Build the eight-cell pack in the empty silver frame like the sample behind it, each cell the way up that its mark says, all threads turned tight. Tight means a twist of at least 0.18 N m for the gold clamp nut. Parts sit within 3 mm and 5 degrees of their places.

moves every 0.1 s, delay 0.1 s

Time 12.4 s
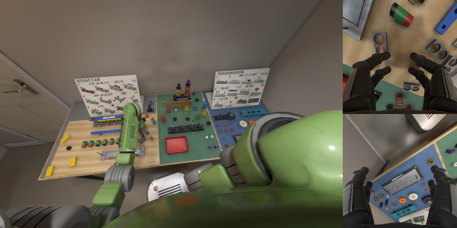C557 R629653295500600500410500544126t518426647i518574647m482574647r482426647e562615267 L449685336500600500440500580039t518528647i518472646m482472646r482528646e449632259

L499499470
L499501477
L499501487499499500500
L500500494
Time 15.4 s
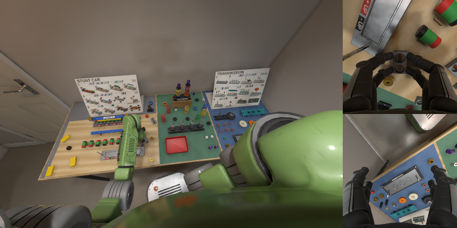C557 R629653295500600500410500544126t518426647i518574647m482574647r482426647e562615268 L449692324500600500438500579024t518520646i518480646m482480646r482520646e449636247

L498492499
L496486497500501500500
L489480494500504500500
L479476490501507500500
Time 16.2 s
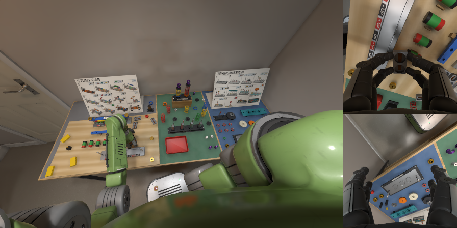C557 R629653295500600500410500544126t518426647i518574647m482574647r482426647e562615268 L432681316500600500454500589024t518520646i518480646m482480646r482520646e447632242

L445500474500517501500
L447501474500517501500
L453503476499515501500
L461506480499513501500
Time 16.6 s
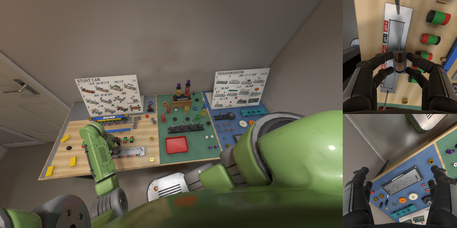C557 R629653295500600500410500544126t518426647i518574647m482574647r482426647e562615268 L410681305501600501478500597024t518520646i518480646m482480646r482520646e446630238

L472509487500509501500t500489496i500517494m500517494r500483494
L483510492500505501500
L492506496500503501500
L498502499
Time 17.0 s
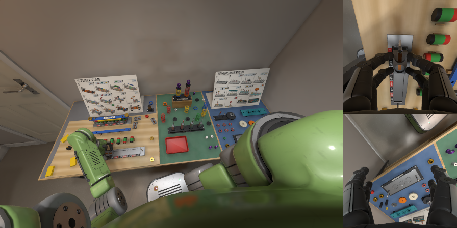C557 R629653295500600500410500544126t518426647i518574647m482574647r482426647e562615268 L399685299500600500489500599024t518520646i518480646m482480646r482520646e445630238

hold
hold
L501500499
L501502499
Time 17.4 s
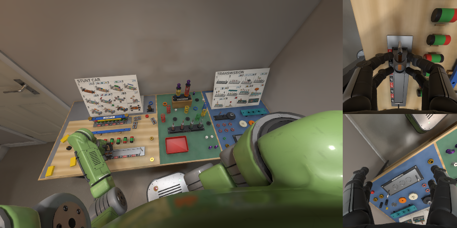C557 R629653295500600500410500544126t518426647i518574647m482574647r482426647e562615268 L399685300500600500490500600024t518520646i518480646m482480646r482520646e445631238

L501504499
L500506500
L500505500
L499504499
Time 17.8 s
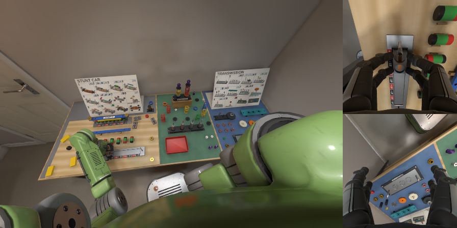C557 R629653295500600500410500544126t518426647i518574647m482574647r482426647e562615268 L399688300500600500490500600024t518520646i518480646m482480646r482520646e445631238

L499503498
hold
L500501498
L500502499
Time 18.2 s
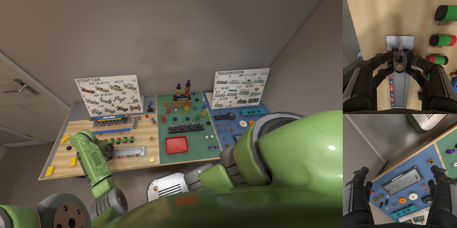C557 R629653295500600500410500544126t518426647i518574647m482574647r482426647e562615268 L399689299500600500490500600024t518520646i518480646m482480646r482520646e445632238

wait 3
Lt500494498i500508497m500509497r500491497
Lt500499500i500501500m500501500r500499500
Lt500501500i500499500m500499500r500501500
Lt500502500i500499500m500499500r500502500
Lt500502500i500498500m500498500r500502500
Lt500502500i500498500m500498500r500502500
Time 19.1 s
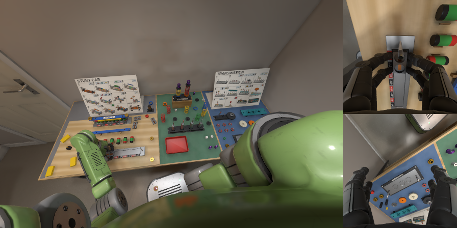C557 R629653295500600500410500544126t518426647i518574647m482574647r482426647e562615268 L399689299500600500490500600029t518523646i518478646m482478646r482523646e445632238

hold
Li500498500m500498500r500502500
Lt500501500
Lt500502500m500498500
L500496500i500499500r500501500
L501490501
L505485505500503500500
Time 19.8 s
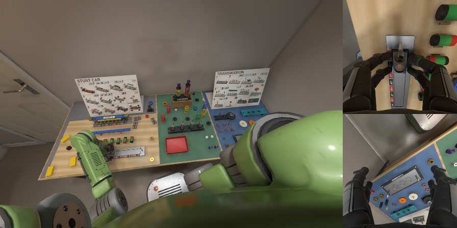C557 R629653295500600500410500544126t518426647i518574647m482574647r482426647e562615268 L399688299500600500490500600035t518526646i518475646m482474646r482525646e445632238

L512482512500506500500t500499500
L520486520500510500500
L529493528500515500500
L535498535500518500500
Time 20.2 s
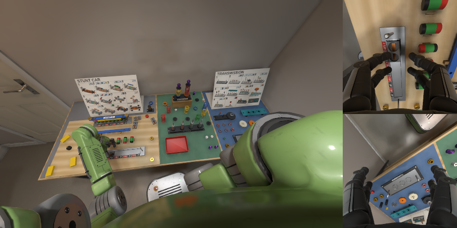C557 R629653295500600500410500544126t518426647i518574647m482574647r482426647e562615268 L405682305499600500499500600035t518525646i518474646m482474646r482526646e445630240

L538500538500520499500
L540500540500521499500
L541500540501521499500
L541500540501520499500
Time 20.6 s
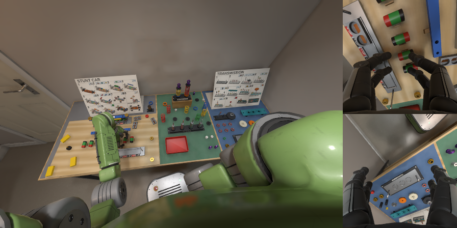C557 R629653295500600500410500544126t518426647i518574647m482574647r482426647e562615268 L421682321499600499528501596034t518525646i518474646m482474646r482526646e444628249

L540499540501520499500
L540499540501521499500
L541500539501521499500
L540500540501521499500
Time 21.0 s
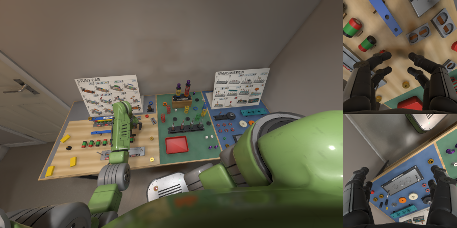C557 R629653295500600500410500544126t518426647i518574647m482574647r482426647e562615268 L439682339500600499557501582034t518525646i518474646m482474646r482526646e446626263

L540499540501521499500
L537500536501519500500
L531504531501516500500
L523507523502512499500
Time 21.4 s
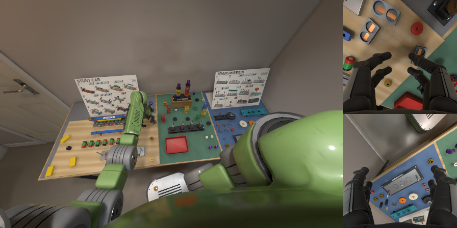C557 R629653295500600500410500544126t518426647i518574647m482574647r482426647e561615268 L457682356499600499579502561034t518525646i518474646m482474646r482526646e452619280

L514508515502508499500
L507507507501504499500
L502503502501502499500
hold
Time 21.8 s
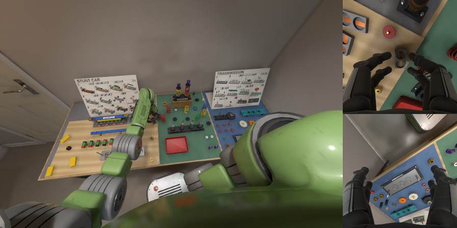C557 R629653295500600500410500544126t518426647i518574647m482574647r482426647e561615267 L464685364500600499587501550034t518525646i518474646m482474646r482526646e455616288

hold
hold
hold
L499503499
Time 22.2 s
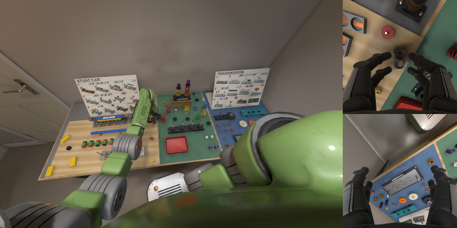C557 R629653295500600500410500544126t518426647i518574647m482574647r482426647e561615268 L465686364500600500587500549034t518525646i518474646m482474646r482526646e455616288

L499506499
L499509499
L499511499
L499509499
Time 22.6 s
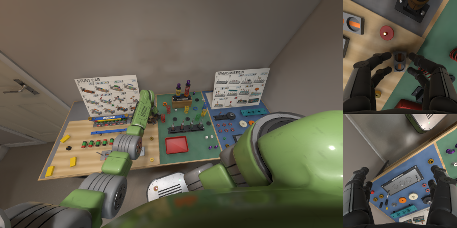C557 R629653295500600500410500544126t518426647i518574647m482574647r482426647e561615267 L464689364500600500587500549034t518525646i518474646m482474646r482526646e455617288

L499505499
hold
hold
Lt500498500i500502500m500502500r500498500
L500500499t500496500i500504500m500504500r500496500
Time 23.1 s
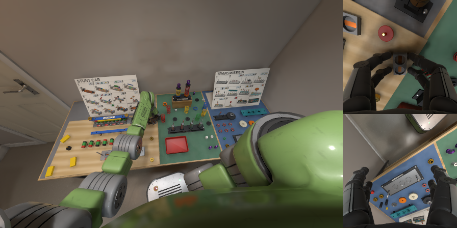C557 R629653295500600500410500544126t518426647i518574647m482574647r482426647e561615267 L464691364500600500587500550034t518525646i518474646m482474646r482526646e455617288

Lr500496500
Lt500497500i500504500m500504500r500496500
L499499499t500495499i500508498m500508498r500492498
Lt500487495i500520493m500520493r500481493
Lt500481492i500527488m500527488r500473488
Lt500484493i500523490m500523490r500477490
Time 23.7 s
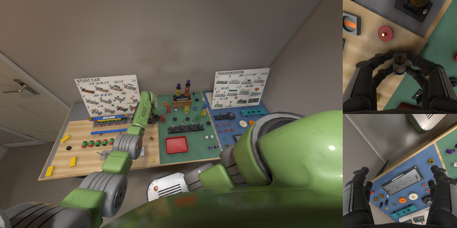C557 R629653295500600500410500544126t518426647i518574647m482574647r482426647e561615267 L464691364500600500587500550025t518520646i518479646m482480646r482520646e455617288

Lt500486495i500521492m500520492r500480492
Lt500487495i500519493m500519493r500481493
Lm500518493r500482493
Lt500488495i500518493
Lt500488496m500517494r500483494
L499499498i500517494
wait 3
L495491494500498500500
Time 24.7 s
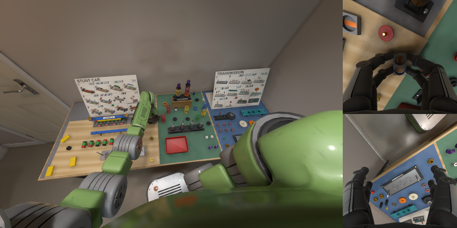C557 R629653295500600500410500544126t518426647i518574647m482574647r482426647e561615267 L464691364500600500587500550024t518520646i518480646m482480646r482520646e455617288

L490483487500494500500
L481481476500488500500t500488496i500516494m500516494
L473483466500483500500
L465489458499479500500
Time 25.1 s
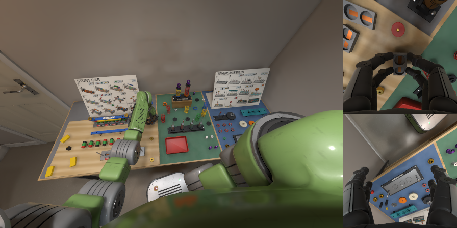C557 R629653295500600500410500544126t518426647i518574647m482574647r482426647e561615267 L460686359500600500582500558024t518520646i518480646m482480646r482520646e453620281

L461496452499476500500
L459500450499474500500
L459501450499474500500
L459501450499474500500
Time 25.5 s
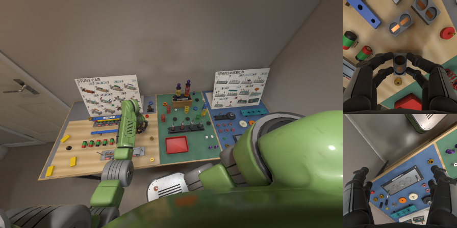C557 R629653295500600500410500544126t518426647i518574647m482574647r482426647e562615268 L444683340501600501557499582024t518520646i518480646m482480646r482520646e448627262

L459501450499474500500
L459500450498474501500
L460500451498475501500
L464501456499478500500
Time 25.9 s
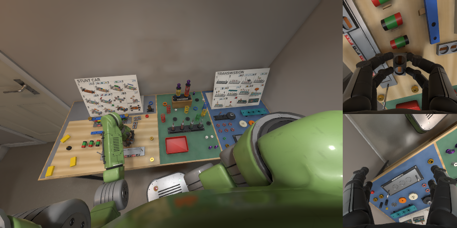C557 R629653295500600500410500544126t518426647i518574647m482574647r482426647e562615268 L426683318501600501521499598024t518520646i518480646m482480646r482520646e446630244

L469502462499481500500
L477505472499486501500
L486507483499491501500
L493505492
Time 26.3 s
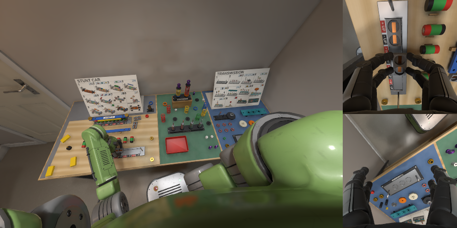C557 R629653295500600500410500544126t518426647i518574647m482574647r482426647e562615268 L413684303501600501493499600024t518520646i518480646m482480646r482520646e448631234

hold
L500501499
hold
hold
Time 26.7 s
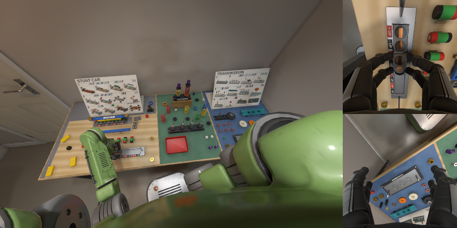C557 R629653295500600500410500544126t518426647i518574647m482574647r482426647e562615268 L412685301500600500490500600024t518520646i518480646m482480646r482520646e448631233

hold
hold
L499501500
hold
hold
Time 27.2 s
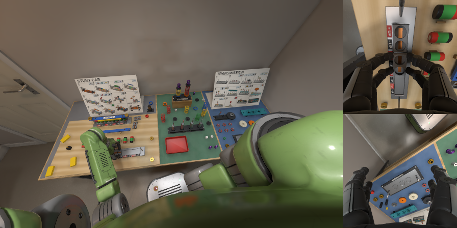C557 R629653295500600500410500544126t518426647i518574647m482574647r482426647e562615268 L412685301500600500490500600024t518520646i518480646m482480646r482520646e448631234

L500499499
hold
L500500499
L500502499
L501503500
L500505500
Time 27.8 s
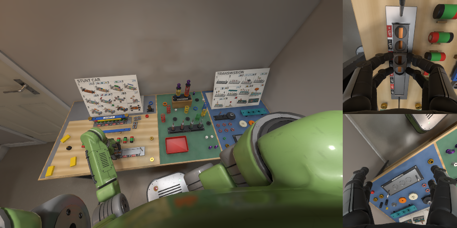C557 R629653295500600500410500544126t518426647i518574647m482574647r482426647e562615268 L412686301500600500490500600024t518520646i518480646m482480646r482520646e448632233

L499506500
L499505500500499500500
L499503499
L499501498
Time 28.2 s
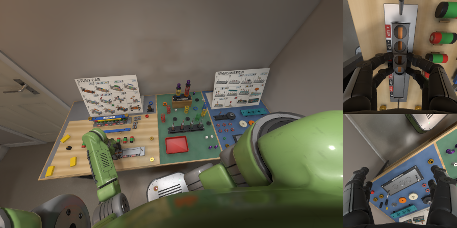C557 R629653295500600500410500544126t518426647i518574647m482574647r482426647e562615268 L412688301500600500489500599024t518520646i518480646m482480646r482520646e448632234

L500501498
L500502499
hold
hold
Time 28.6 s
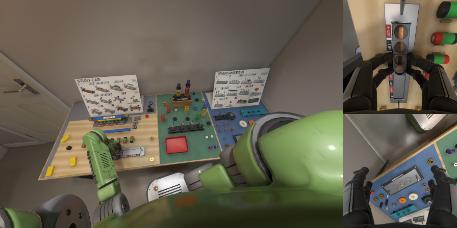C557 R629653295500600500410500544126t518426647i518574647m482574647r482426647e562615268 L412689301500600500489500599024t518520646i518480646m482480646r482520646e448633233

hold
Lt500494498i500508498m500508498r500492498
Lt500499500i500501500m500501500r500499500
Lt500501500i500499500m500499500r500501500
Lt500502500i500499500m500499500r500502500
Lt500502500i500498500m500498500r500502500
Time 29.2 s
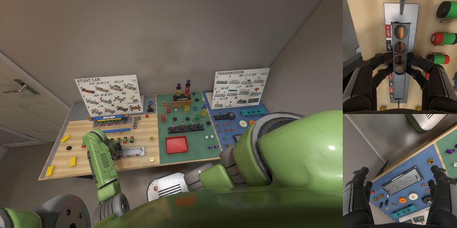C557 R629653295500600500410500544126t518426647i518574647m482574647r482426647e562615268 L412689301500600500489500599028t518522646i518478646m482478646r482522646e448633233

Lt500502500r500502500
hold
Lt500502500i500498500m500498500r500502500
hold
Lm500498500
L500496500t500501500i500499500r500501500
L500490502500498500500
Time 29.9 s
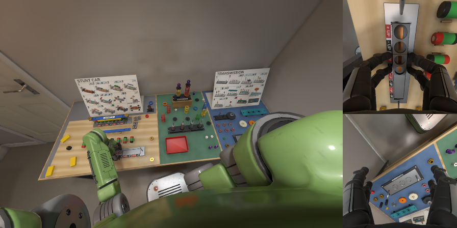C557 R629653295500600500410500544126t518426647i518574647m482574647r482426647e562615268 L412689301500600500489500599034t518525646i518475646m482475646r482525646e448633233

L503487508500493500500
L507489517500486500500
L511492529500477500500
L514496540500468500500
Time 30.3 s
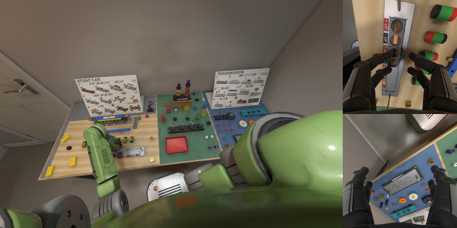C557 R629653295500600500410500544126t518426647i518574647m482574647r482426647e562615268 L414684307500600500474500596035t518526646i518474646m482474646r482526646e447632237

L517499548500462500500
L519500552500458499500
L520500553501457499500
L521499553501456500500
